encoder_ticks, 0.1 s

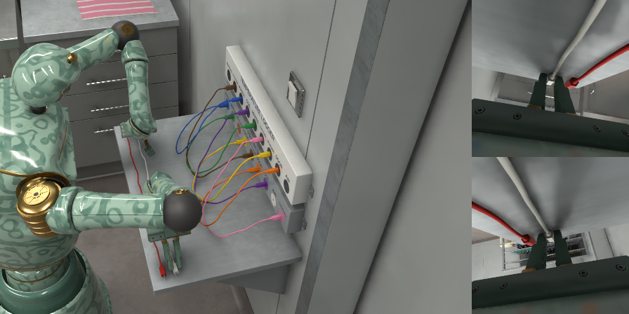R joints 115 26 -130 125 -141 127 -39, 385 -273 16, 1 -72 -69, 100 1 0, 13. L joints 116 30 -132 127 -143 127 -38, 377 295 16, 0 72 -69, -100 -1 -1, 13. Torso joints 228. Base. Camera 220 -1159 1269, 24 68 -69, 96 -29 5
3356,2343,570,3466,442,3494,1609,13,3364,2394,551,3496,418,3494,1611,13,228,0,0,2048

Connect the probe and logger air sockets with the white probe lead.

3369,2342,570,3474,444,3498,1606,0,3385,2393,556,3512,424,3499,1606,0,228,0,0,2048
